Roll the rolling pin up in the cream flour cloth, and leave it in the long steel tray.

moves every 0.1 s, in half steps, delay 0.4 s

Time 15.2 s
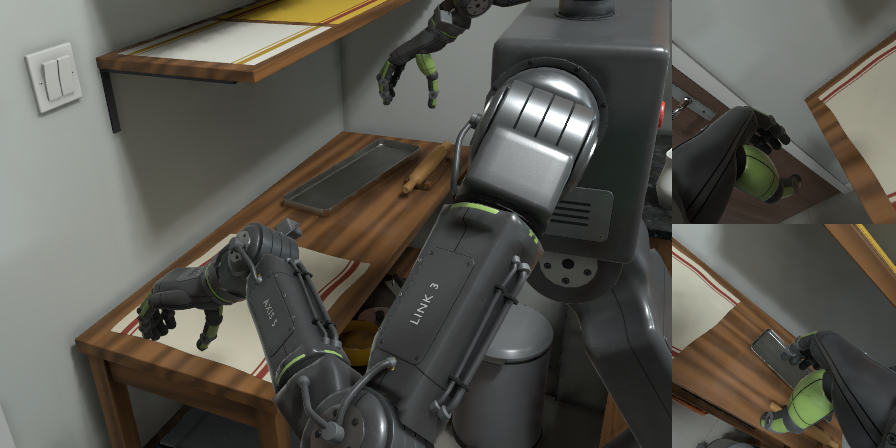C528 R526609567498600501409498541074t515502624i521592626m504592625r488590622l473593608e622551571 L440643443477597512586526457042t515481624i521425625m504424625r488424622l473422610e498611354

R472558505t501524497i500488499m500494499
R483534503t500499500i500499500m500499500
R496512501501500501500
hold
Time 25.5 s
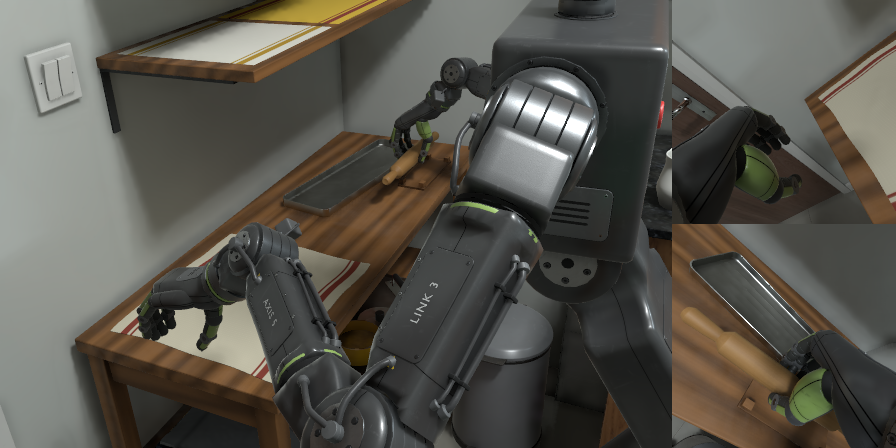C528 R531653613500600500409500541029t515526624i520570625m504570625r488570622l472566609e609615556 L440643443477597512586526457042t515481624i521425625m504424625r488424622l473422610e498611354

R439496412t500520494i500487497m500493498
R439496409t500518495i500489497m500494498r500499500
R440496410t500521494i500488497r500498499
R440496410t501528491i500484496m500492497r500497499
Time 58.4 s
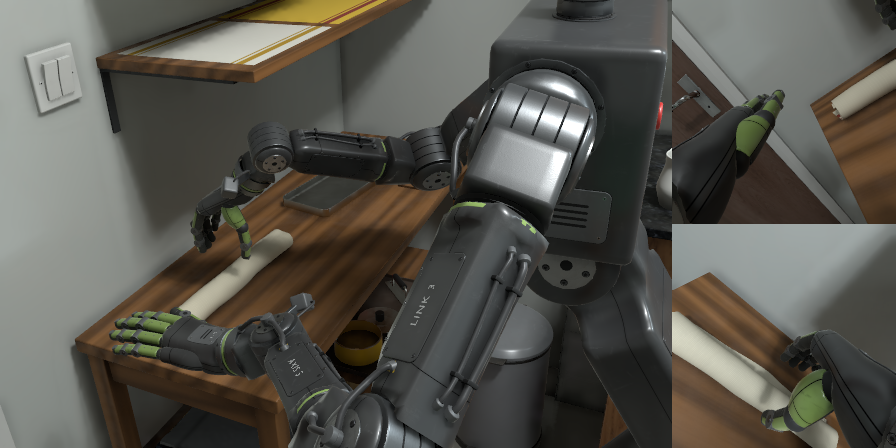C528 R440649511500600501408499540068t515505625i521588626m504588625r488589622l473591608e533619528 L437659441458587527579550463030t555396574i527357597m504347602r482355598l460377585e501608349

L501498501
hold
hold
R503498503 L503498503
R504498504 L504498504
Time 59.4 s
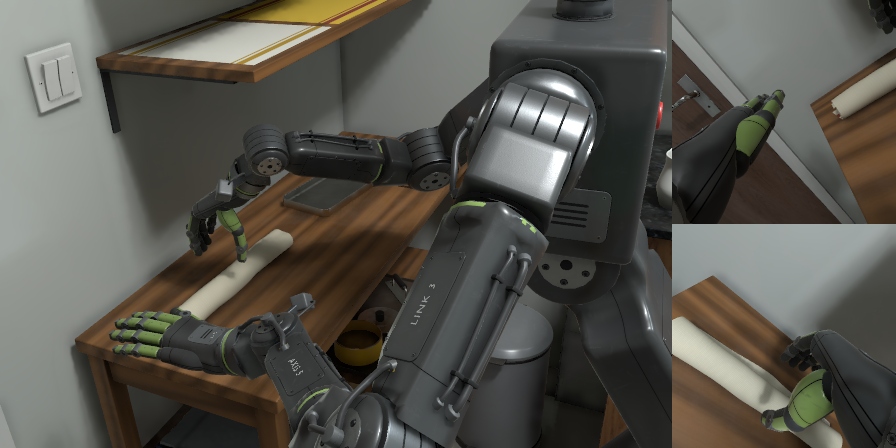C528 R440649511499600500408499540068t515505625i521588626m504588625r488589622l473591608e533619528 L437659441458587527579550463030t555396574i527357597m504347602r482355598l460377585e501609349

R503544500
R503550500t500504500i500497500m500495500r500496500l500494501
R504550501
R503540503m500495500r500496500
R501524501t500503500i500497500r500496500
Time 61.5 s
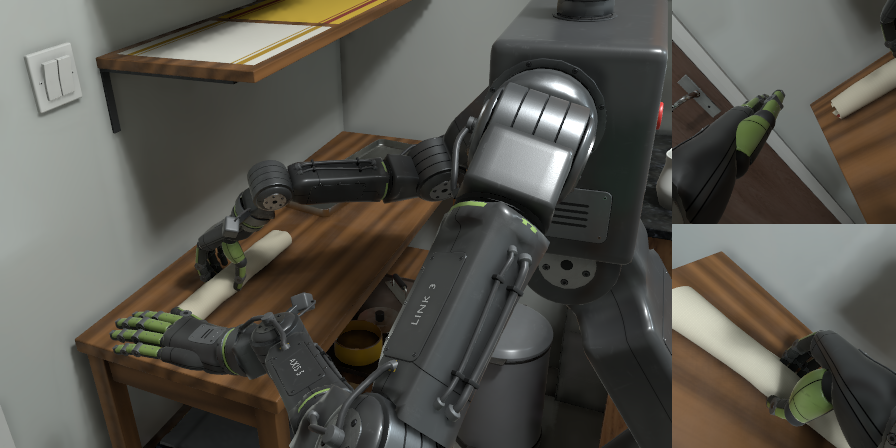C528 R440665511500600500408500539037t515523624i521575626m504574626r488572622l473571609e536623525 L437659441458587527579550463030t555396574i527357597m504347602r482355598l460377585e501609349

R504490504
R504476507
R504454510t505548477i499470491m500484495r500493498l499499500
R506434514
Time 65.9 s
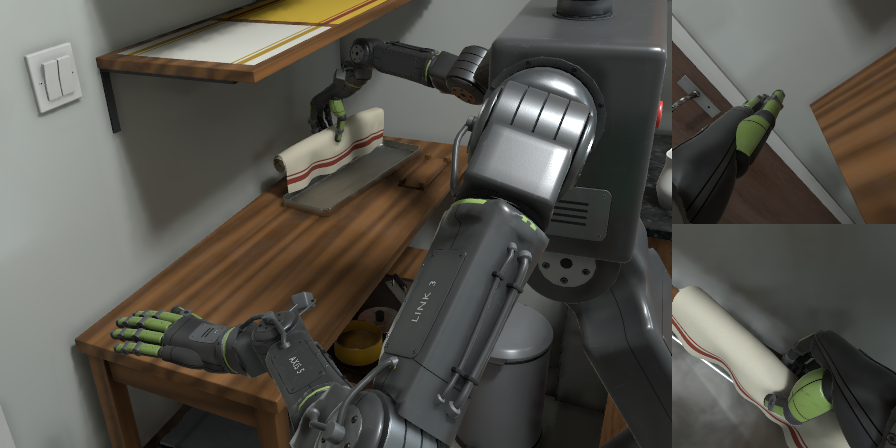C528 R488644637500600500413500549036t519523625i520575626m504572626r487568621l472566609e560595571 L437659442458587527579550463030t555396574i527357597m504347602r482355598l460377585e501609349

hold
hold
hold
hold
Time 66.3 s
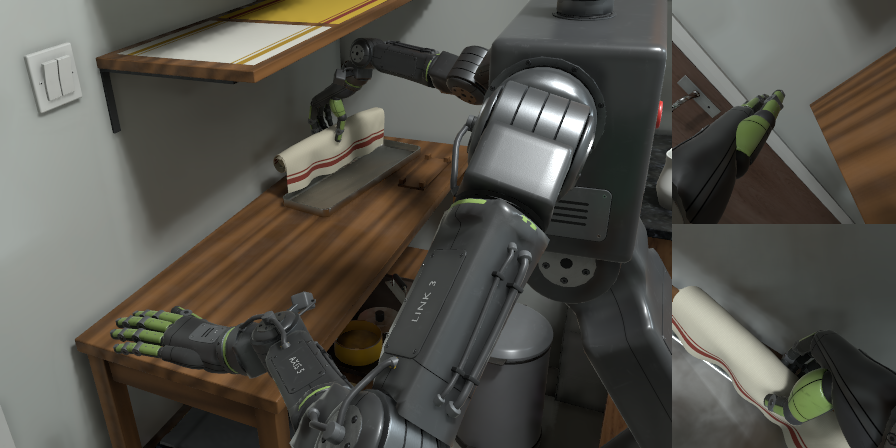C528 R488644637500600500413500549036t519523625i520575626m504572626r487568621l472566609e560595571 L437659442458587527579550463030t555396574i527357597m504347602r482355598l460377585e501609349

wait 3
R503504497500498500500
R506514494500496500500
R510526493500494500500
R513536490500494500500
R517538486
R521532485
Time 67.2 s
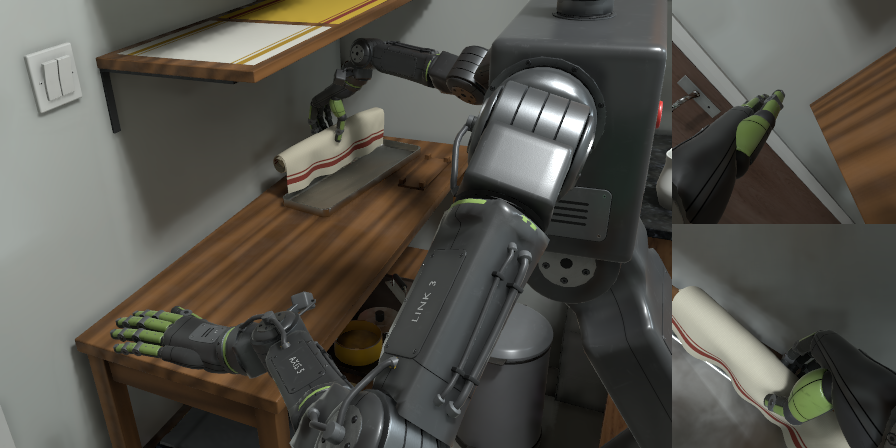C528 R488645637500600500413500548036t519523625i520575626m504572626r487568621l472566609e560596571 L437659442458587527579550463030t555396574i527357597m504347602r482355598l460377585e501609349

R523528483
R523528483
R521528485
R523524483
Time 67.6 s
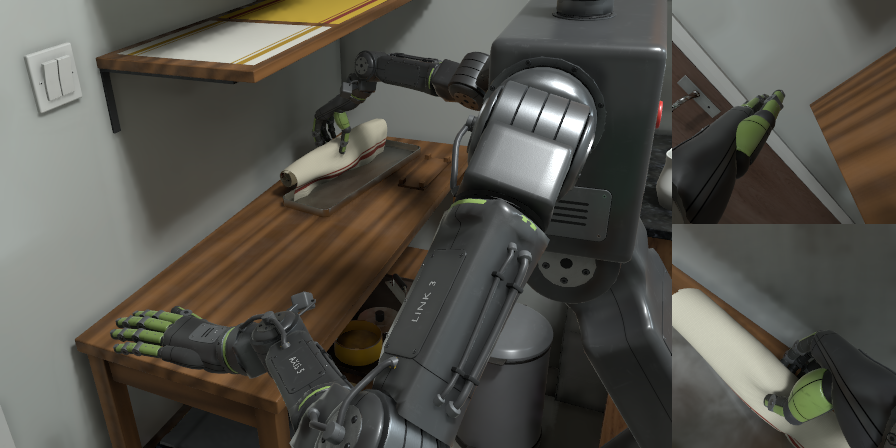C528 R491653635500600500411500546036t519523625i520575626m504572626r487568621l472566609e564600570 L437659442458587527579550463030t555396574i527357597m504347602r482355598l460377585e501609349

R523520483
R523516483
R523512483
R520512483
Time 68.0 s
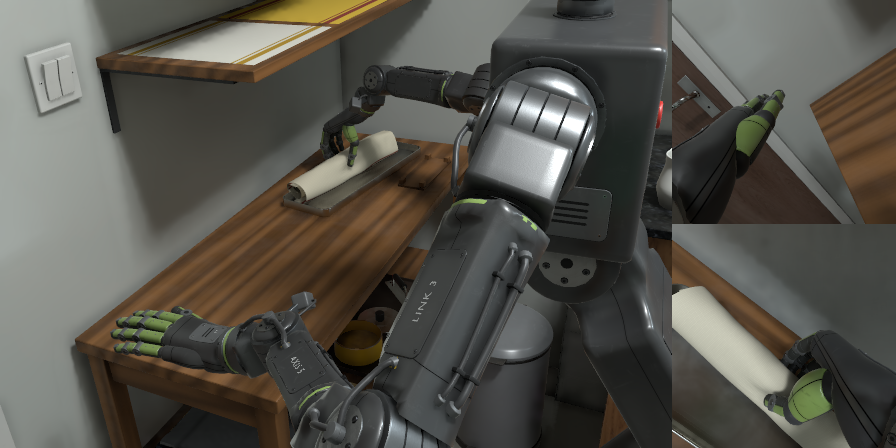C528 R495660632500600500411500546036t519523625i520575626m504572626r487568621l472566609e570605568 L437659442458587527579550463030t555396574i527357597m504347602r482355598l460377585e501609349

R516514487
R510514493
R507514496t501545480
hold
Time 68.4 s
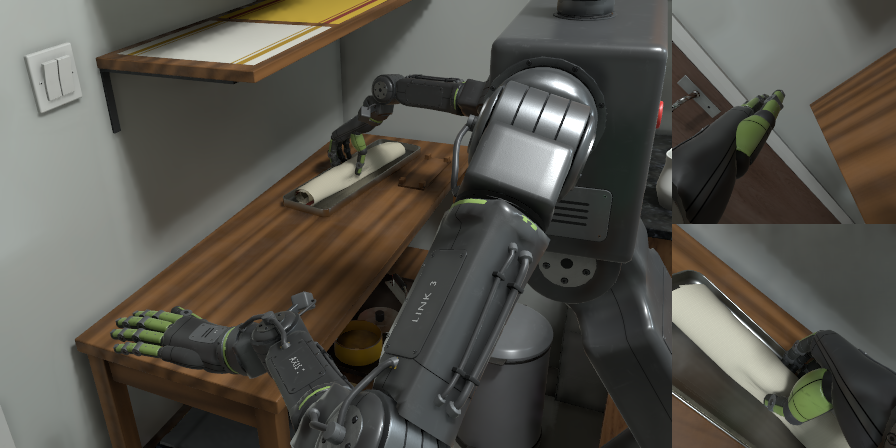C528 R499662629499600501411499546036t519523625i520575626m504572626r487568621l472566609e577607568 L437659442458587527579550463030t555396574i527357597m504347602r482355598l460377585e501609349

hold
R507516496t500540484i501475494m501488496r500497499l500501500
Rt498521494i501488497m500497498r500505500l500509501
Rt496497499i501502499m500507499r500513501l500516500
Rt496487500i501507500m500510500r500514501
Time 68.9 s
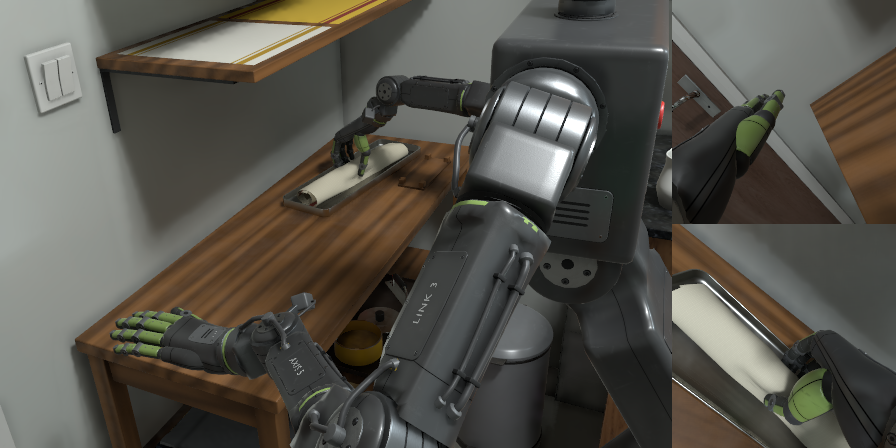C528 R500662628498600501411498546036t519523625i520575626m504572626r487568621l472566609e577608568 L437659441458587527579550463030t555396574i527357597m504347602r482355598l460377585e501609350

Rt495484500i501507500m500510500r500511500l500510499
Rt497487500m500506500l500506499
Rt499496500i500502500m500502500
hold
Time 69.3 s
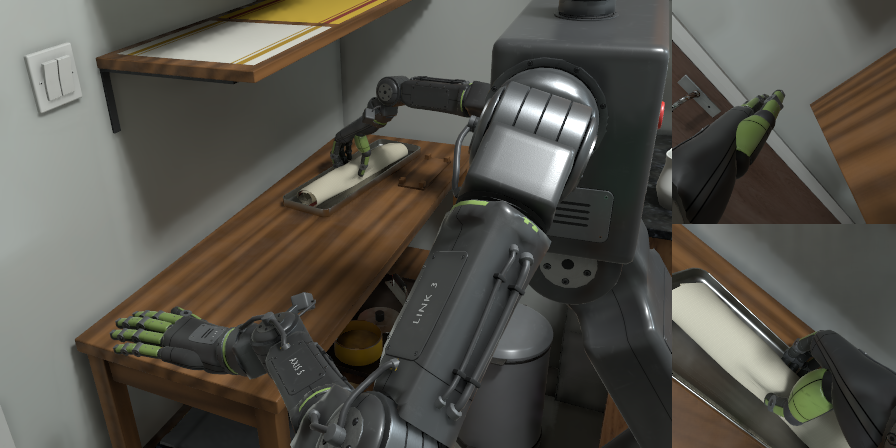C528 R501664628499600500411499546043t517520624i521579625m504578625r487579622l472580610e577608568 L437659442458587527579550463030t555396574i527357597m504347602r482355598l460377585e501609350

R501490499t501502500i500499500
R501482499
R501466499
R501448499
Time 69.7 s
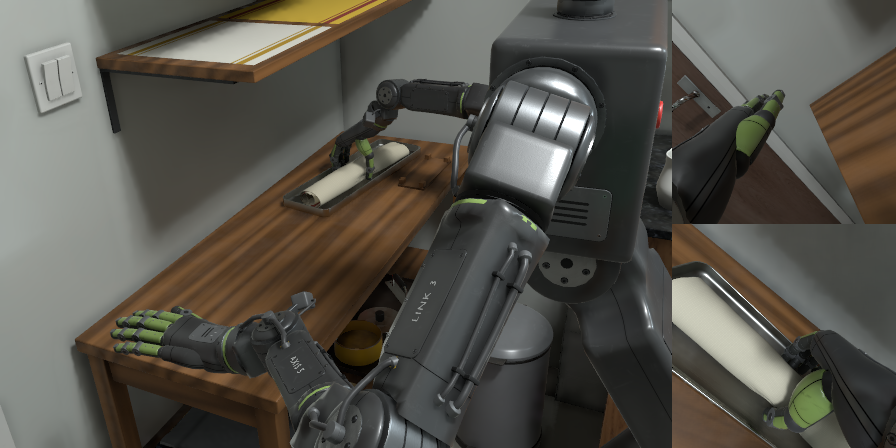C528 R501665628500600500411500546060t514509624i521584625m504584625r487584622l472586609e577608567 L437659442458587527579550463030t555396574i527357597m504347602r482355598l460377585e501609349

R511438494t500488500i500512500m500512500r500512500l500508499e530476516
R528440486t500478499i500522499m500523500r500519500l500516495
R554452475
R577462464499502501500t500488498i500511498r500509500l500510495
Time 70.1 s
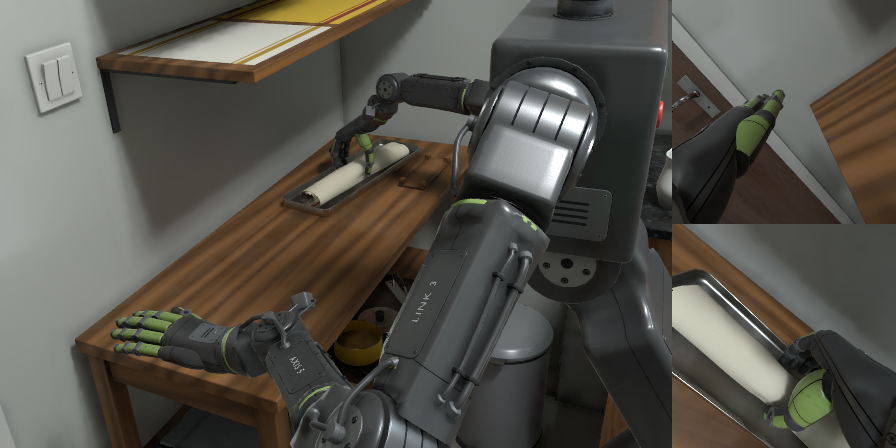C528 R501659628500600500411500545058t515510624i521583625m504584625r487584622l472586609e579606569 L437659442458587527579550463030t555396574i527357597m504347602r482355598l460377585e501609349

R587468460r500506500
R584470460e603456494
R565476464e577476487
R541486476e543500483
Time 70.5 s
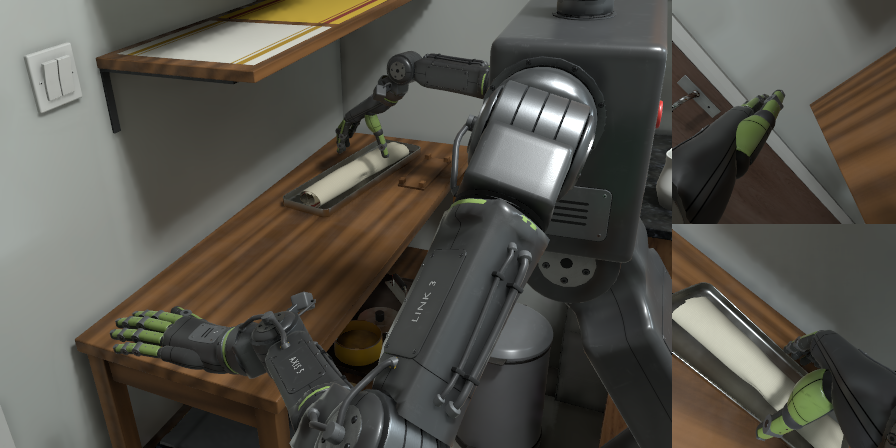C528 R511648623500600500411500546096t515489623i521605624m504606626r487602622l472602604e596601571 L437659442458587527579550463030t555396574i527357597m504347602r482355598l460377585e501609349

R521492487e519508487
hold
hold
hold
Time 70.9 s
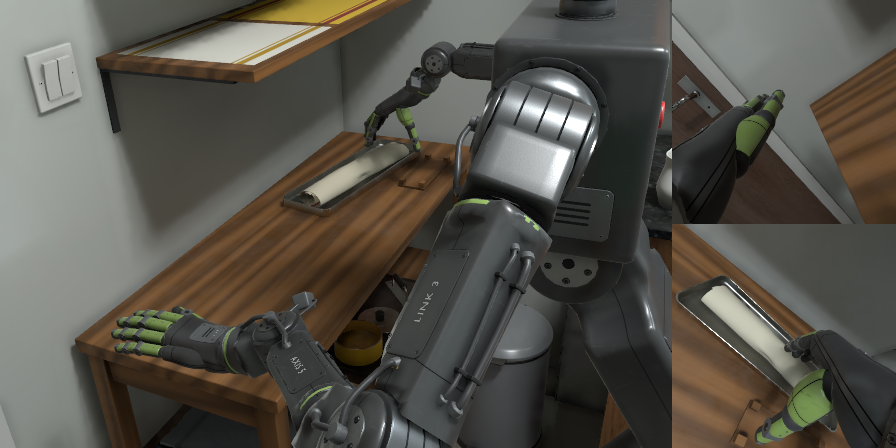C528 R524644616499600500411499545096t515488623i521606624m504607625r487607622l472604602e612596569 L437659442458587527579550463030t555396574i527357597m504347602r482355598l460377585e501609349

hold
hold
hold
hold
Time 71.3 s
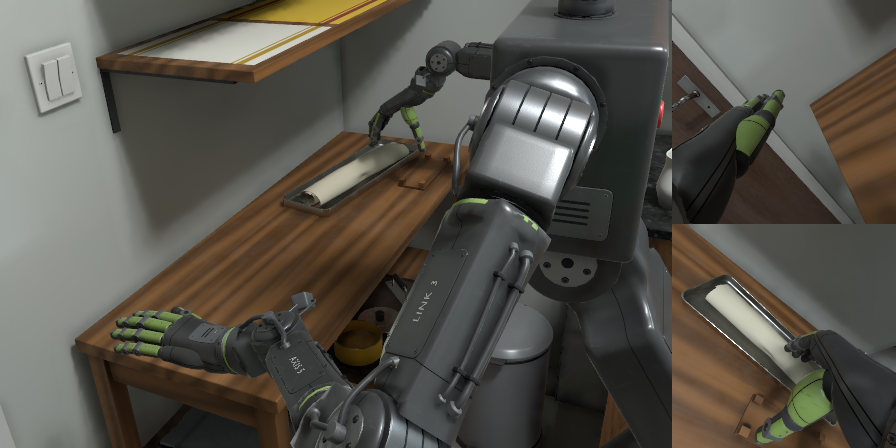C528 R525644615500600500411500545096t515488623i521606624m504607625r487607622l472604602e613596568 L437659442458587527579550463030t555396574i527357597m504347602r482355598l460377585e501609350

hold
hold
hold
hold
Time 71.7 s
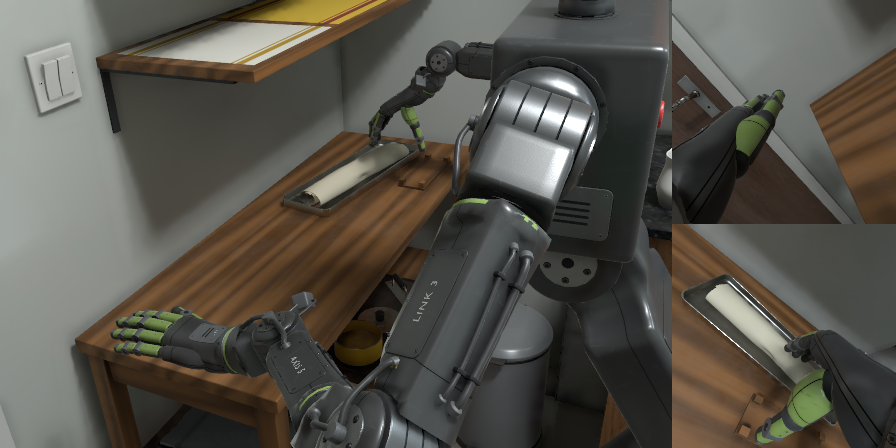C528 R525644615500600500411500545096t515488623i521606624m504607625r487607622l472604602e613596568 L437659442458587527579550463030t555396574i527357597m504347602r482355598l460377585e501609350

hold
hold
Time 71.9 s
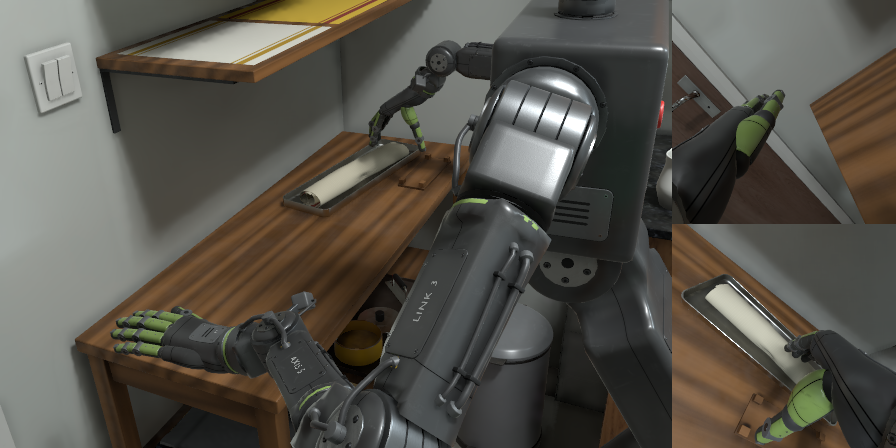C528 R525644615500600500411500545096t515488623i521606624m504607625r487607622l472604602e613596568 L437659442458587527579550463030t555396574i527357597m504347602r482355598l460377585e501609350

hold
hold
hold
hold
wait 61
done
